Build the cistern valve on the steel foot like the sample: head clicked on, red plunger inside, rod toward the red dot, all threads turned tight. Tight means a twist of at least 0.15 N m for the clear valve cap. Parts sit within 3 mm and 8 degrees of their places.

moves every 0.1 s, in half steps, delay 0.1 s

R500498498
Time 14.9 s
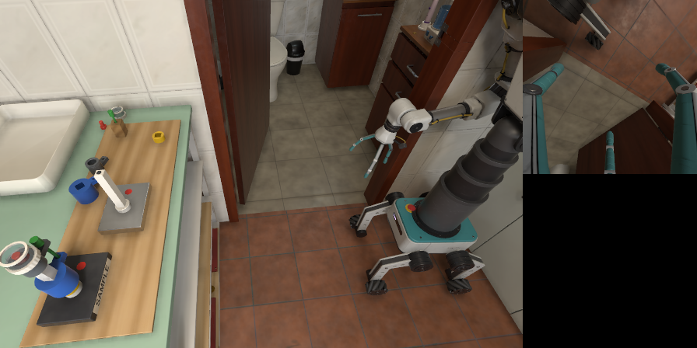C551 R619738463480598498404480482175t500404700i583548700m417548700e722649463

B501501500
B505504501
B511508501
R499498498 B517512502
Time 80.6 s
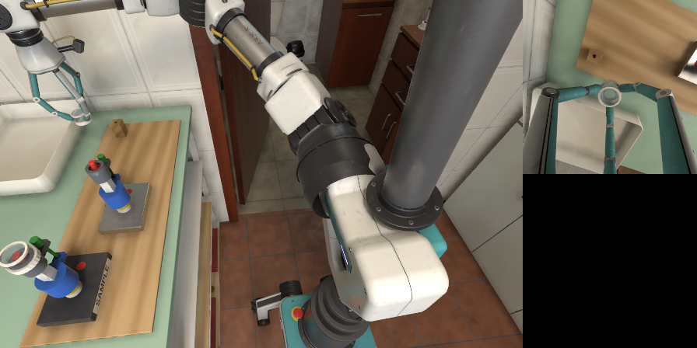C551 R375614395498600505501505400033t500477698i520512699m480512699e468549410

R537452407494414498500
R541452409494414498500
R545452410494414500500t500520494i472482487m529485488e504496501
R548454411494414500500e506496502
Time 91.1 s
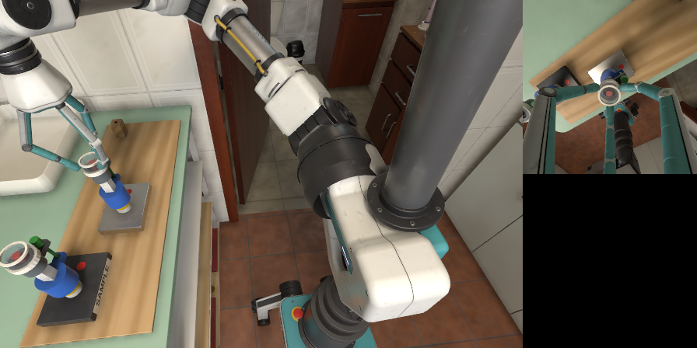C551 R412601340500600500582500558038t500474698i521512698m478512698e468549410

R503496497t500504500
Rt500507498i492495498m508495498
Rt500515495i480488494m519488494
Rt500523492i471483489m528483489
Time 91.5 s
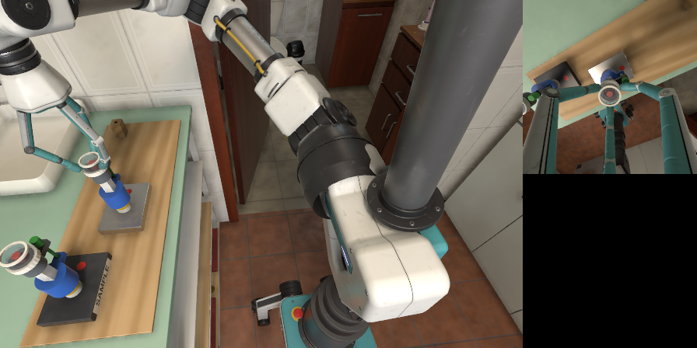C551 R412601340500600500578500562036t500476699i521512699m479512699e468549410

Rt500523492i472484489m528484489
hold
hold
R504498500500534500500i473483489
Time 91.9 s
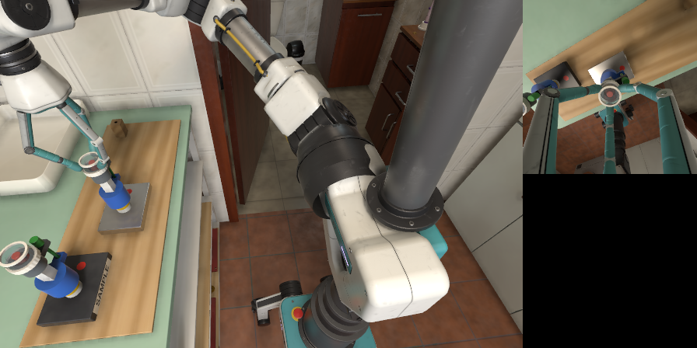C551 R412601340500600500578500562033t500477698i519512698m480512699e468549410

R503498499502570501500
R503498499502604501500
R503500499499622502500e511486500
R503500499499630502500
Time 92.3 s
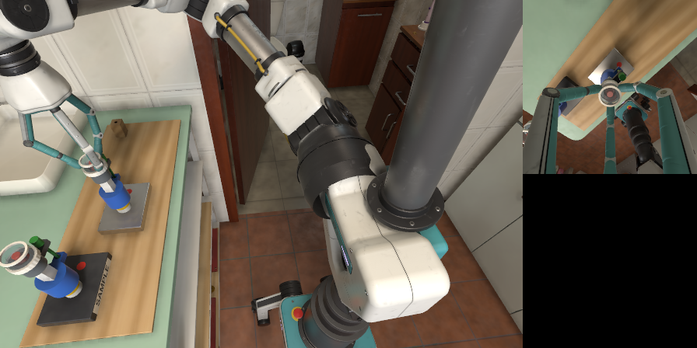C551 R412601340500600500597500525033t500478698i520511699m481513698e469547409

R503502499499634502500
R503500499500636500500t500521493m526482489e511482498
R503500499500636500500
R503500499500636500500i471485488m525482489
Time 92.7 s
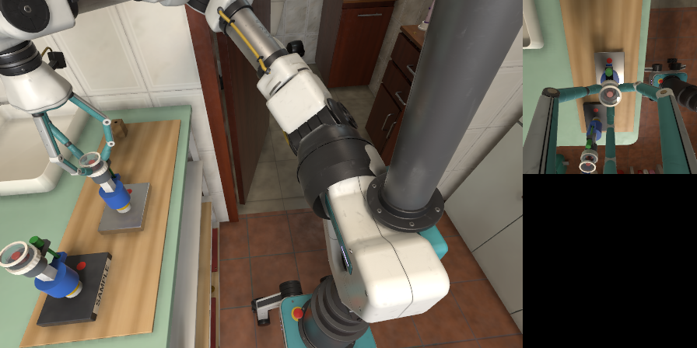C551 R412601340500600500579500439033t500478698i520511698m481513698e472542409

R503500499502636501500e513478494
R503500499502636501500
R503500499502636501500
R503500499500638500500
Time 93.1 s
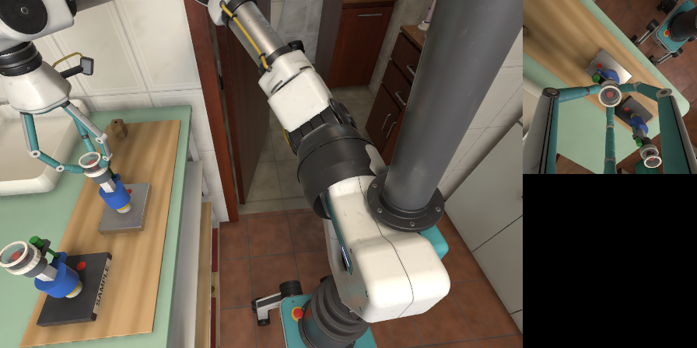C551 R412601340500600500520500402033t500478698i520511698m480512698e474538407

R503500499499638502500e517472489
R503500499499636502500
R503500499502636501500
R503500499502636501500e515468482
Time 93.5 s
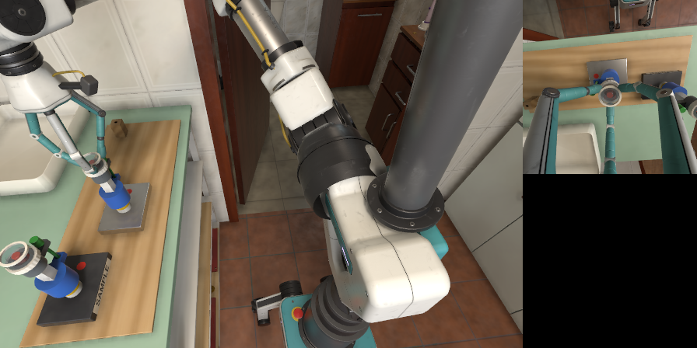C551 R412601340500600500442499418033t500478698i520511698m480512698e478533405

R503500499500636500500
R503500499500636500500e507488494
R503500499500636500500e504494495
R503500499500636500500e498502499
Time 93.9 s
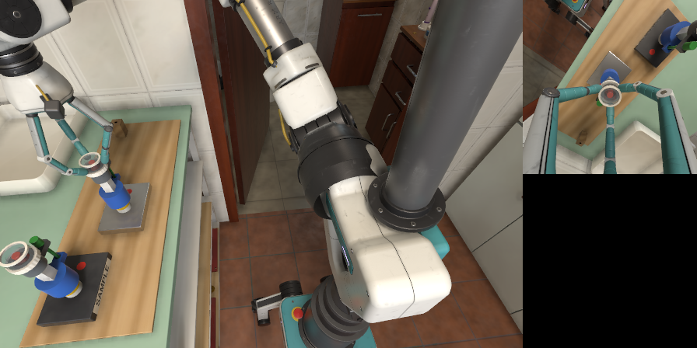C551 R412601340500600500400500496033t500478698i520511698m480512698e480527402

R503500499502636501500e499504502
R503500499500636500500e499502502
R503500499500636500500t500521494m525481490e496506505
R503500499500636500500e499504504
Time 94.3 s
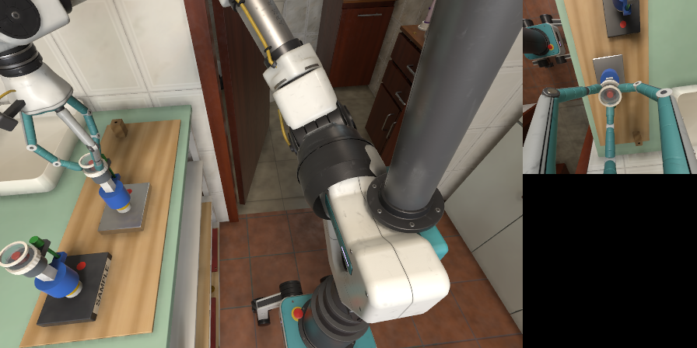C551 R412601340500600500422500562033t500478698i520511698m480512698e481527402

R504500500502634501500e496508505
R504500500502626501500
R504500500500610500500
R504500500500572500500
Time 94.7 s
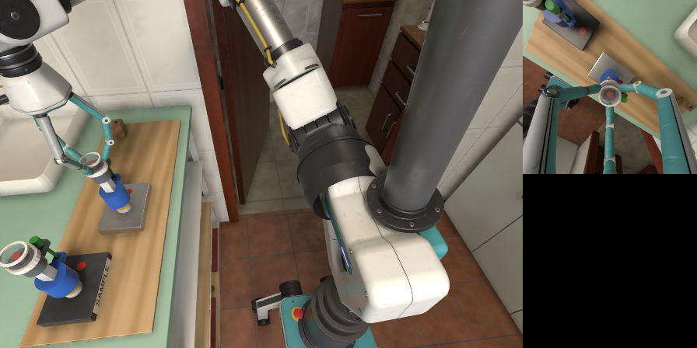C551 R412601340500600500488500599033t500477699i520511698m480511698e481526401

R504500500500536500500
hold
hold
hold
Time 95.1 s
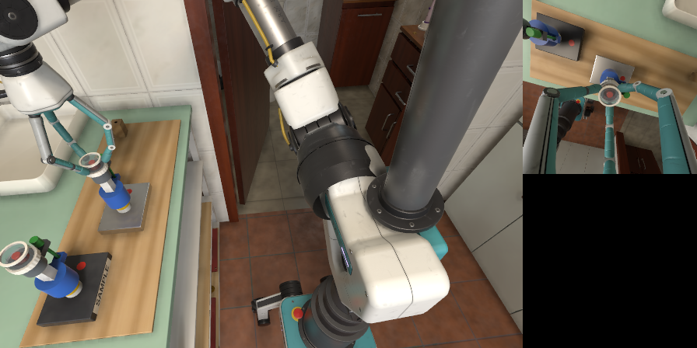C551 R412601340500600500512500599033t500477699i520511698m480511698e482524400

R503498499t500516495i478488492m519487492
Rt500505499i493496498m507495498e493508506
Rt500499500i501500500m499500500
Rt500499500i501501500m499501500
R503498497t500499500i501501500m499501500
R503496497500494500500t500499500i501501500m498501500
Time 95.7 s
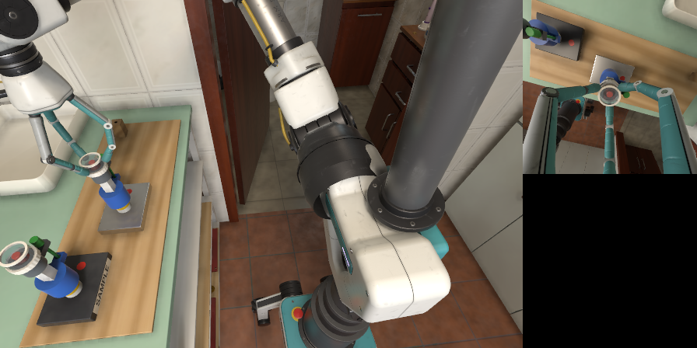C551 R412601341500600500512500599038t500474699i522512699m478512699e482524400

R503496497500466500500t500495500i505503500m495503500
R503496499500434500500t500493500i506504500m494503500
R503498499500402500500i505504501m495503501
R503498499500382500500e478544526
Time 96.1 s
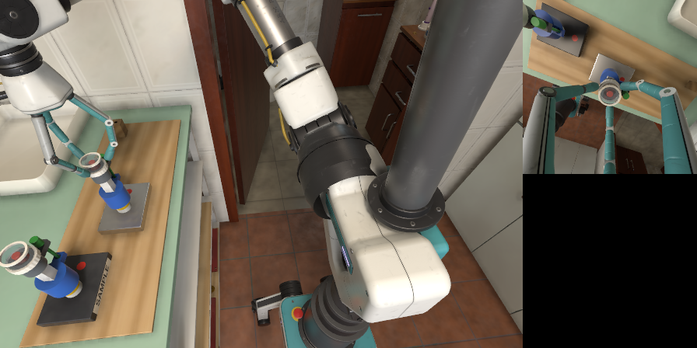C551 R412601340500600500495500600048t500469699i526514699m474515699e481525401

R503498499500370500500
R503496497500368500500
R501496496500366500500e478540519
R503496497500366500500
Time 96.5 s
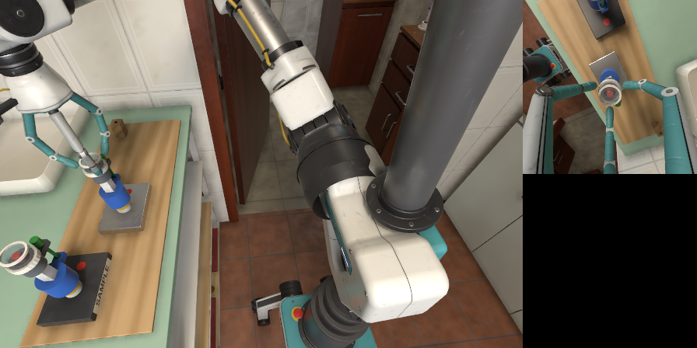C551 R412601341500600500423500563053t500467699i529517700m471516700e477533405

R503498499501366498500t500500501
R503498499501368498500e480536514
R503498497500368500500
R503498499500368500500e480538514
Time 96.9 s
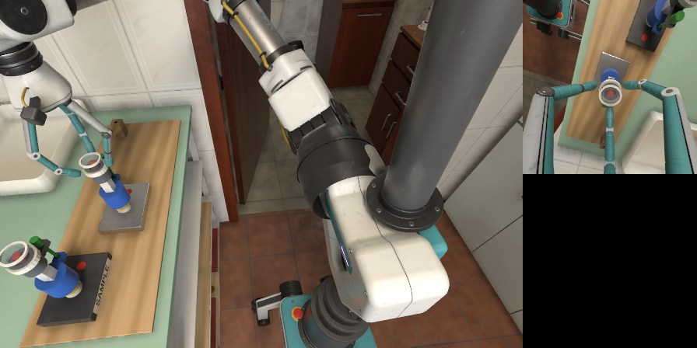C551 R412601341500600500400500498054t500467700i529517700m471516700e475537407

R503498499500366500500
R503498499501368498500t500503500i498498500m503499500
R501498496501378498500t500505499i495497499m505497499e485530507
R501498496500394500500t500511497i487492497m513493497
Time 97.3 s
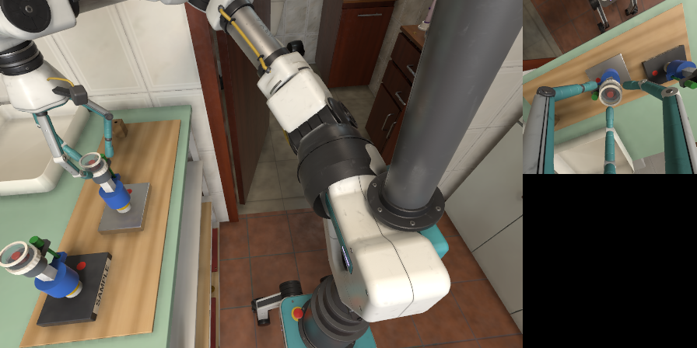C551 R412601341500600500431500427052t500468700i528516700m472516700e472542409

R501498496500430500500t500504500i497498500m503498500
R503496499500464500500t500503501i498499501m502499501
Rt500502500i495497499m505498499
Rt500514496i482489494m518490494
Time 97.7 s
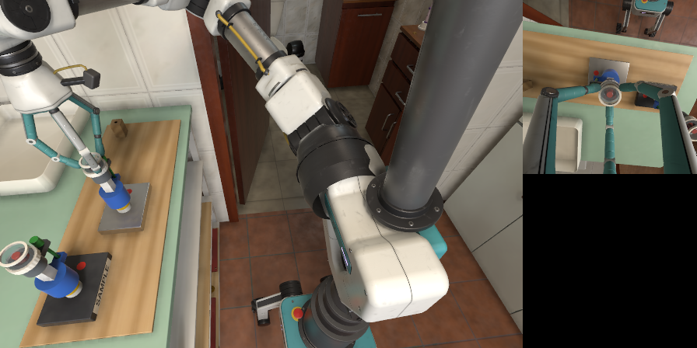C551 R412601340500600500473500404038t500475699i522513699m478513699e470545409

Rt500516495i479488493m521488493
hold
Rt500514496
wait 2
R503498499502534501500
R503498499502568501500
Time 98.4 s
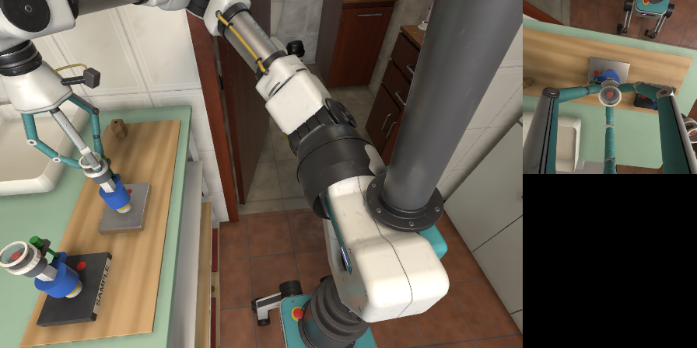C551 R412601340500600500473500404033t500477698i520511699m480512699e471545409

R503500499502602501500e509488499
R503500499499620502500
R503500499499630502500
R503502499499632502500t500516495i476488492m522486492e512480496
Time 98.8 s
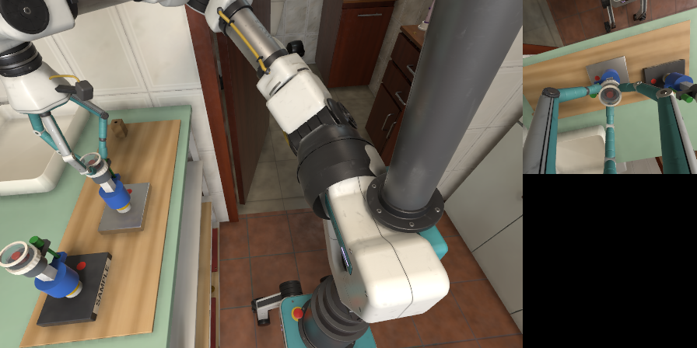C551 R412601340500600500430500428033t500477698i520511699m480512699e472542409

R503502497500632500500t500518494i473487490m524485490
R503502499500634500500t500519494i472486490m526484490
R503500499500634500500t500520494i471485489m527483489e514474490
R503500499502634501500
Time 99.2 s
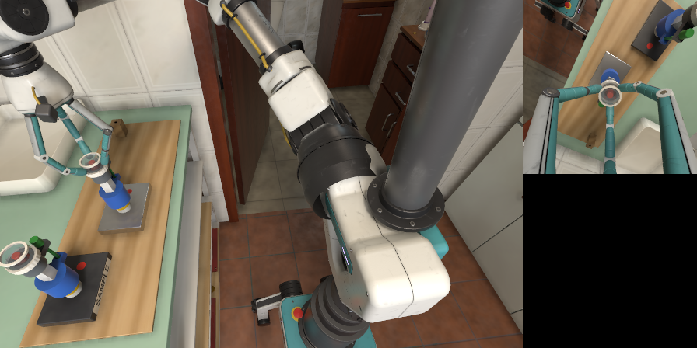C551 R412602340500600500400500499033t500478698i520512699m480512698e475537407

R503500499502634501500e512476490
R503500499500634500500
R503500499499634502500
R503500499499632502500
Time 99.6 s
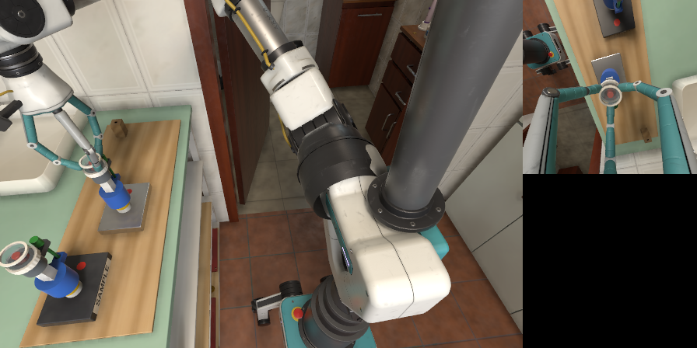C551 R412602340500600500430500571033t500478698i521510699m481512698e477532405

R503500499500624500500i468489489m523480490e518470481
R501500498500608500500i466492488m521478490
R501498498500496500500i463495488m517475490
Ri461500488m513470490
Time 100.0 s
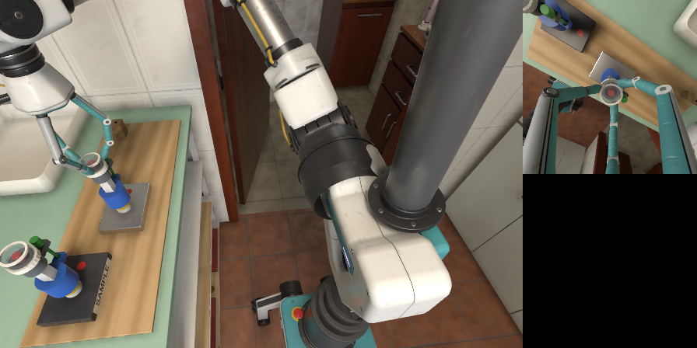C551 R413602340500600500495500600033t500478698i525503699m488518698e481526401

Ri461502488m514468490
Rm518469489
hold
R504496500500500500500
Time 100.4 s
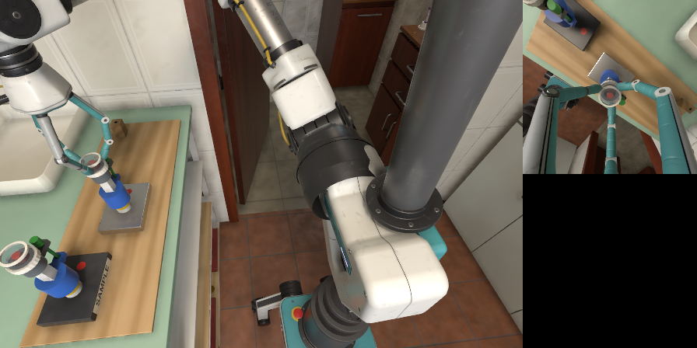C551 R412602340500600500478500598033t500478698i521507698m482515699e480527402

Rt501520494i465499489m520469488
hold
Ri465501488m520468487
R505498498
R503498499500500500500i465502488m520467487
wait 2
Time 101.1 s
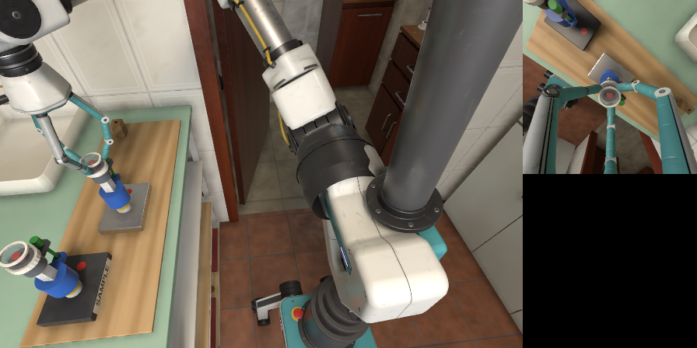C551 R412602340500600499476500597033t500477698i519508698m480514699e480527402

hold
R507498498500490500500t500512497i482496495m516485494
R509498499500476500500t500502499i496500499m502496499
R509498499500478500500t500499500i500501500m499500500
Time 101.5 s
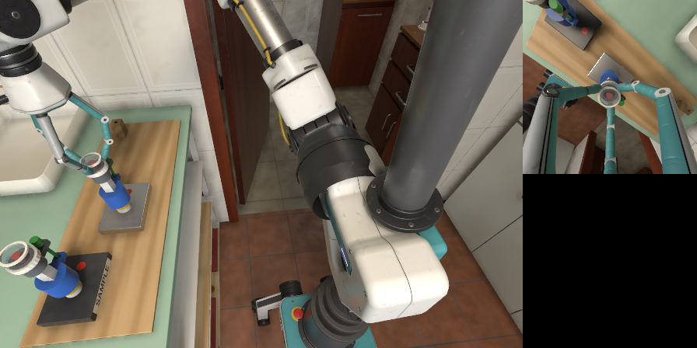C551 R412602340500600499474500597033t500477698i519508698m480514699e480528402

Rt500499500i501501500m498501500
Rt500499500m498501500
R505496498500498500500t500498500i500501500m498501500
R503478497t500493500i505505500m494502500
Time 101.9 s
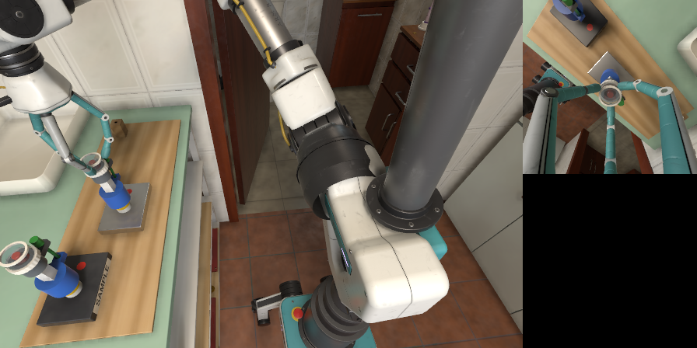C551 R413602340500600499465500594039t500475699i523509699m478515699e480528403

R505454498t500496500i503505500m497500500
R515424493t500492500i507508500m493502500
R531408490t500489501i510507501m490505501
R547404483t500484501i513508501m486507500e527474491
